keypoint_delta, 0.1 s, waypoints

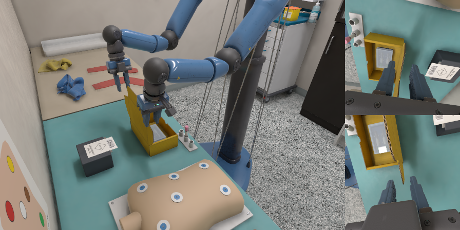R -216 493 895, 13 97 -22, -87 1 -50, 30. L -75 492 651, -13 97 23, -87 0 -49, 30. Base. Camera 706, 0 58 81, 100 0 0

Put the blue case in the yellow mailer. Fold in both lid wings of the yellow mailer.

R505520496500500498500500498 L500520500 B500500500
